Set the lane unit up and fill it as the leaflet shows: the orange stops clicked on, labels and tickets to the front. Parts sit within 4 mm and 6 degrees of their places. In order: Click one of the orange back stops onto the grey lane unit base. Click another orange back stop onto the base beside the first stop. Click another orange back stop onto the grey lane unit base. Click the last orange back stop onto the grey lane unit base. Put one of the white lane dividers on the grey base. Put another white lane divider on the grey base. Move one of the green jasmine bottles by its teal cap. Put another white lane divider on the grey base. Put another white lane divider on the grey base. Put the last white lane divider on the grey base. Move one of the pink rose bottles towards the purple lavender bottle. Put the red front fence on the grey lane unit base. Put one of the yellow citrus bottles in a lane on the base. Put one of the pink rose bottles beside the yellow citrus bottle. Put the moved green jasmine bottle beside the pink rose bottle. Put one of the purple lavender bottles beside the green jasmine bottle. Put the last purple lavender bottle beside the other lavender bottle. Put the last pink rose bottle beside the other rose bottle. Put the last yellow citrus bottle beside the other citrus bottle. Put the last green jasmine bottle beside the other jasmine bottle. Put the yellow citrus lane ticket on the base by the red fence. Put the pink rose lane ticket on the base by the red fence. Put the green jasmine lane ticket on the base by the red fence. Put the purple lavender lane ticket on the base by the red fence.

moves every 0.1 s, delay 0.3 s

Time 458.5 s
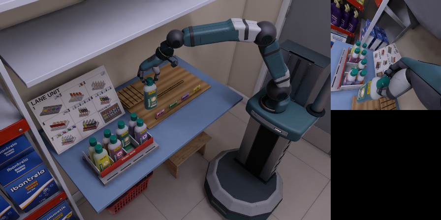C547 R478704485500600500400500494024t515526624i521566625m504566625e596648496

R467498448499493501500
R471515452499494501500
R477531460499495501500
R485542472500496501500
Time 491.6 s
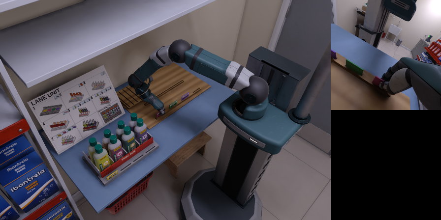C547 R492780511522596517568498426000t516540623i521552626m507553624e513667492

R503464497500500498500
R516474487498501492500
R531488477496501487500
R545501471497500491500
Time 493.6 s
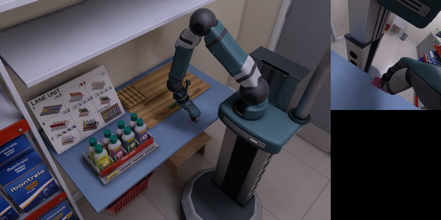C547 R534766487507596526568515428000t516540623i521552626m507553624e531628481

B524500500
B533500500
Rm500487493 B543500499
B550500499
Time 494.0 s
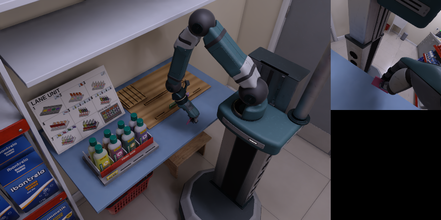C547 R531766485506596525568515428000t516540623i521552626m505553624e530628479

Rm502489495 B558500499
Rm504491496 B563500499
B568500499
Rt507539476m502488493 B571500499
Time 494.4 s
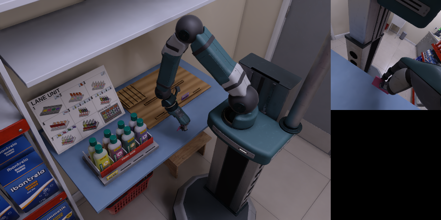C547 R518766473507596526568515428000t515540623i521552626m501552624e518628468

Rm501486492 B572500499
B572500499
B571500499
Rm498484491 B569500499
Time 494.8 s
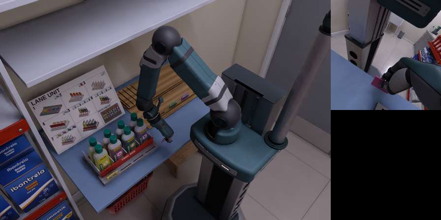C547 R497766454507596526567515428000t516541623i521552626m503553625e498628449

B565500499
B560500499
Rm500486492 B553500500
B546500500
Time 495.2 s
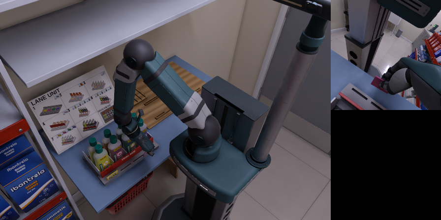C547 R476766434507596526567515427000t516541623i521552626m506553625e476628429

Rm502488493 B537500500
Rm504491495 B528500499
Rm503489494 B518500500
Rm500486491
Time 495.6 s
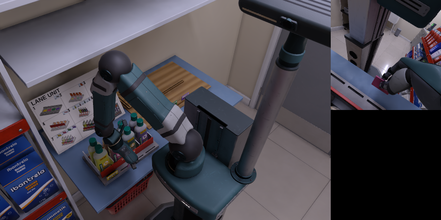C547 R460766419507596526567515427000t516541623i521552626m501552624e460628414

hold
Rm501487493
Rm504491495
hold
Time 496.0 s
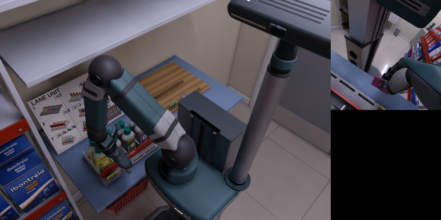C547 R455766415507596526567515427000t516541623i521553626m501552624e453628408

hold
Rt506538477m501487493
Rm500486492
hold
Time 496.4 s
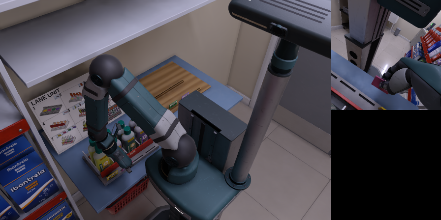C547 R456766415507596526567515427000t516541623i521553626m505553625e454628409

Rm502488493
hold
R498499503501501500500
R495498509502505501500
R493504514503506503500
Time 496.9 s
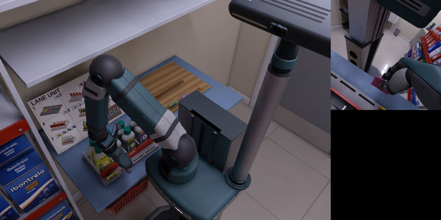C547 R456766415507596526567515427000t516541623i521553626m503553625e454628408

R495517516502504505500
R497525513501502505500
R499523507501501503500
R500515501501501502500
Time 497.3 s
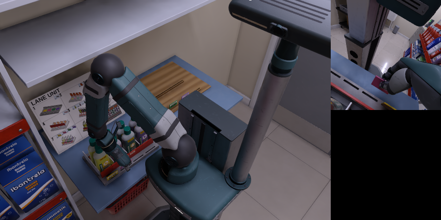C547 R454767419506596528563518424000t516541623i521553626m503553625e454628410

R501507499t505538477m501487493
hold
hold
Rt505538477i497470482m504489494
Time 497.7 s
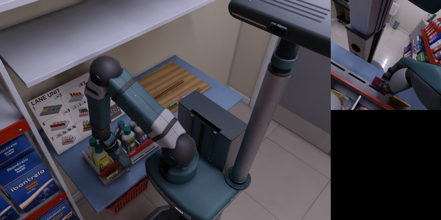C547 R453775422503596529560522423000t516541623i521553626m503553625e451634415

hold
hold
Rm502486492
hold
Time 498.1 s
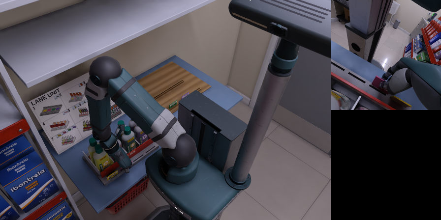C547 R453776422502596529560522423000t515541623i521553626m501553624e451634415

hold
R499502503498499499500m504488493
R498503505497498498500
R498504504
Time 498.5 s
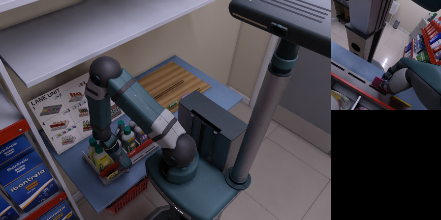C547 R453776422502596529560522423000t515541623i521552626m501553625e451634415

R499504501
R500504500t505538478m502486492
R500503500
R500502500
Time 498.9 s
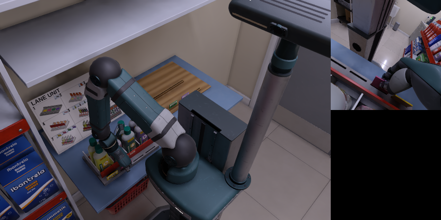C547 R453777423503596526562519424000t515541623i521552626m503554625e450636417

R500501500m504488493
hold
hold
Rt504538477m501485491
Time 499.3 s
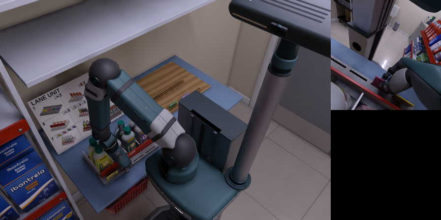C547 R453778423503596526562519424000t515541623i521552626m501553625e449637417

hold
hold
R501500501t503533483i497474486m503489494
R501500501500501500500t502526488i498478489m503492496
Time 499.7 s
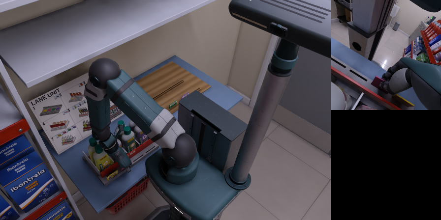C547 R453778423503596526562519424000t515541623i521552626m505554625e449638417

R500500502t501519492i498483492m502494497
R498501502t500516494i498485494
R498502502500500501500t500514495i498487495m500494497
R498504501t499512496i498489496m501495498
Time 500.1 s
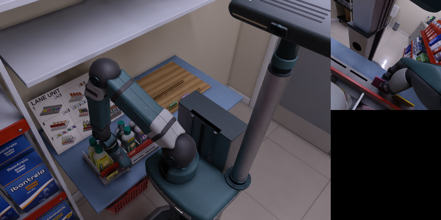C547 R453778424503596526561519423000t515540623i521552626m504554625e450638418

R498504501501499501500t500511496i500489495m501496498
R497505500i500491496
R498505501501500501500t500511496
R499504501i499493497m500497498
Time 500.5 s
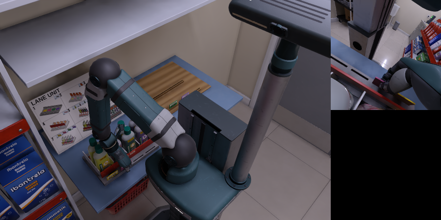C547 R453779424503596527561520423000t514539624i521552626m504554625e449638418

Rt500510497
Ri499494498
Rm500497499
hold
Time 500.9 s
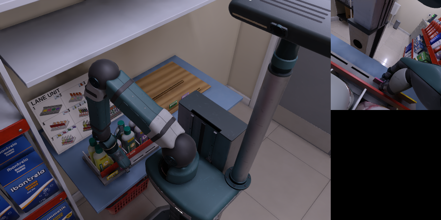C547 R452781425502596528561521424000t514538624i522551625m504554625e449639419

hold
Rt500499500i499503501m500503500
Rt500499500m501503500
Rt500501500m501503500
Rt500501500i499503501m501503500
Rm500503500
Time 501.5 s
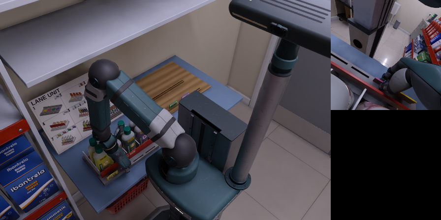C547 R452781425501596528561521424001t514537624i522552626m504555625e449639418

Ri500503501m499503500
Ri501503501m499503500
Rm500503500
Ri501503501m500503500
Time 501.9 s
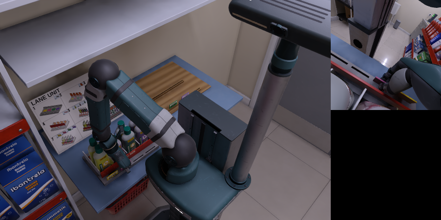C547 R452781425501596528561521424006t514537625i520557627m505559625e449639419

Rm500503500
Ri500503501m500503500
Rm500503500
Ri501511501m500507500
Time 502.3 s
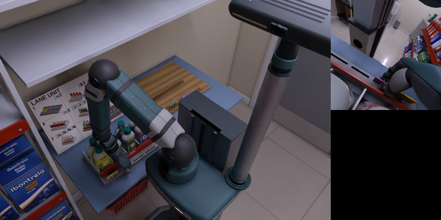C547 R452781425501596528561521424009t514537625i521560628m504562625e449639419

Ri501511501
R500498500i501511500
R501486499499499499500i501505500
R502473495499499498500i500501499
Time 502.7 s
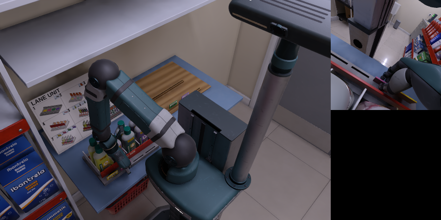C547 R452781425501596528561521424013t514537625i522564629m504566625e449639419

R505464486498497496500i500496499
R508465479497495494500i499499499
R506477484497495495500i499500498
R503492494498498497500
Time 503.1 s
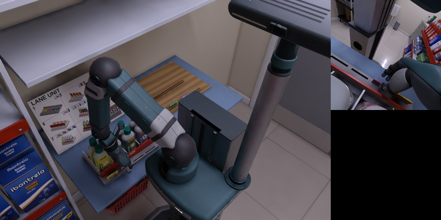C547 R452776424502596527562520424020t514537625i523574629m504571625e451635416

Ri499499498
hold
R500500500
B496500500
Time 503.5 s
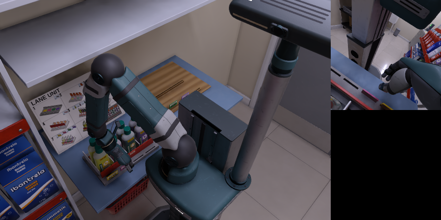C547 R454766418507597524567513427019t514538625i522572627m504571625e454628410

B488500500
B479500500
B471500500
B463500500
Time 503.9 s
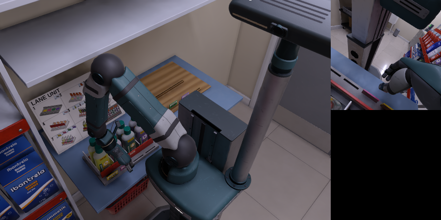C547 R455766418507597524567513427018t514538625i521571626m504571625e454628411

B455500500
B448500500
B442500500
B437500500
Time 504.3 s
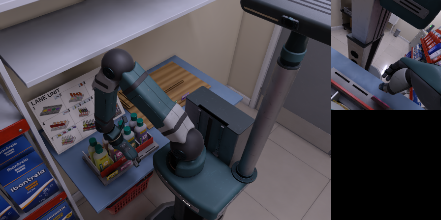C547 R463766426507597524567513427018t514538625i521571626m504571625e463628418

B432500500
B429500500
B427500500
B426500500
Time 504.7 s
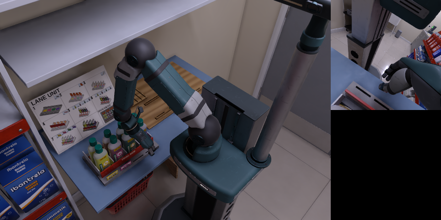C547 R480766442507597524567513427018t514538625i521571626m504571625e479628434

B425500500
B427500500
B429500500
B431500500
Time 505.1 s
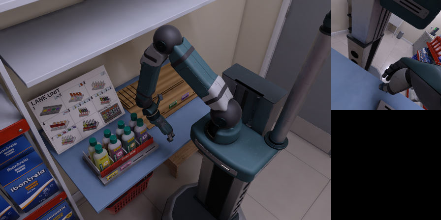C547 R502766462507597524567513427018t514538625i521571626m504571625e502628455

B435500500
B440500500
B447500500
B453500500
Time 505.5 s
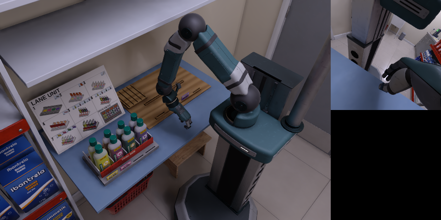C547 R524766482507597524567513427018t514538625i521571626m504571625e523628475

B460500500
B468500500
B477500500
B485500500
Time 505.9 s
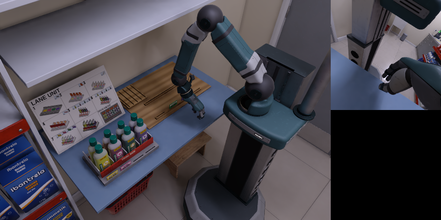C547 R541766498507597523567513427018t514538625i521571626m504571625e540628490

hold
hold
hold
hold
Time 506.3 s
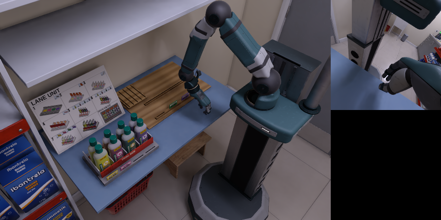C547 R548766505507597523567513427018t514538625i521571626m504571625e548628497

hold
hold
hold
R491493506499500499500t501494500i500494500m500496500
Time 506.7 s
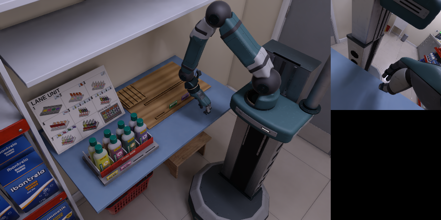C547 R548766505507597524567513427018t514538625i521571626m504571625e548628498

R480486514498500497500
R464487523496500495500i500494500m500496500
R452495528495499493500t500498500i500495500m500496500
R444506530495499494500m500496500
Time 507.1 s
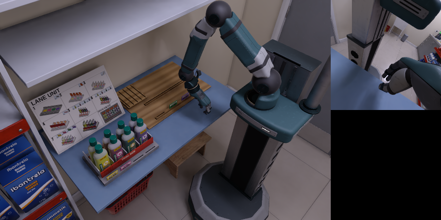C547 R547765506507597523567512427018t515537625i521570626m504570625e548628498

R444515529497498495500m500496500
R447521526498499497500t500503499i500497499m499500500
R453524523499499497500t500500499i500500499m500498500
R465523517t500499500
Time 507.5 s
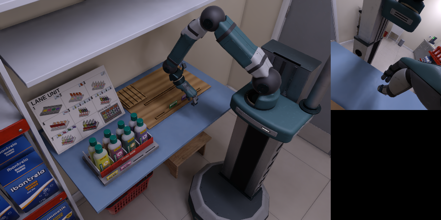C547 R530762517515597517568502427017t515532625i521562626m504565625e542638502

R479519510500500500500t500499500i500501500
R491511504
hold
hold
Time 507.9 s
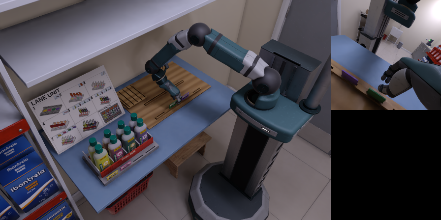C547 R511771526520597514569496427014t515533624i521561625m504562625e532658507

R499500500500500500500
hold
hold
hold
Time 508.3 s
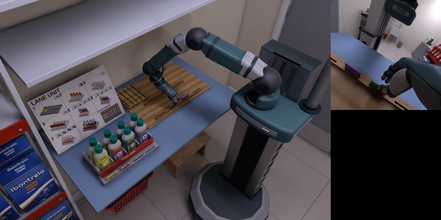C547 R509774527520597515569497427014t515532624i521561625m504562625e531662507

R501507500t500504500i500497500m500496500
R502514501500501500500
R502517501i500496500m500496500
R501515501t500503500i500496500m500495500
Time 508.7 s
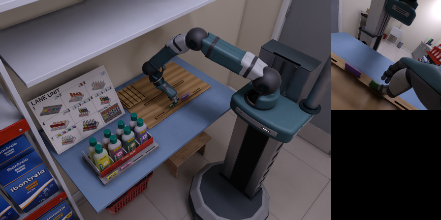C547 R509774527520597515569497427014t515532624i521561625m504562625e531662507

R501509500t500503500i500496500
R501504500t500503500i500496500m500495500
Rt500503500i500496500m500495500
R500500500t500499500i500496500m500501500
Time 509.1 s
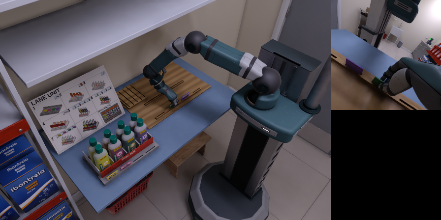C547 R510781528520597515568497427005t515537624i521557625m504556625e530667508

Rt501508497i500496498m500498498
Rt503525489i499486493m500492495
Rt505539479i498477487m501486493
Rt506540476i498474485m501485492
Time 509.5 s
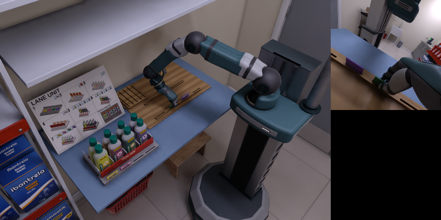C547 R510781528520597515568497427002t515537625i521553626m504554626e530667509

hold
R500499500i498474485
R500495500
R500489500
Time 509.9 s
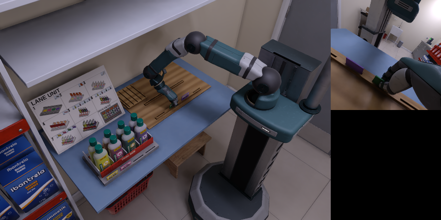C547 R510781528520597515568497427000t516541623i521553625m506553625e530667509

R500482500
R501476499
R501468499
R502465497500500499500
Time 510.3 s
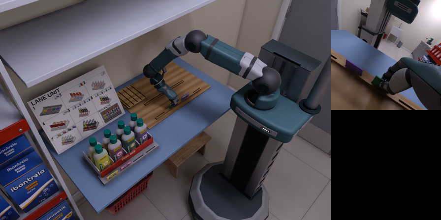C547 R510778528520597515568497427000t516541623i521553625m505553625e531666508

R511478487499499497500
R521496475498498494500
R529510466498498491500
R533515464499498491500
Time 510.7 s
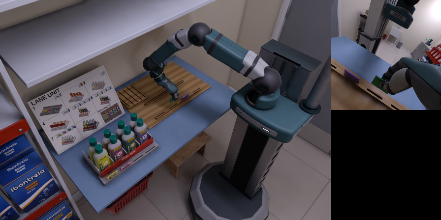C547 R510765527520597515568497427000t516541623i521553625m505553625e533656507

R539514467500499494500
R544508474503501500500
R551497480506502510500
R554489484507502518500
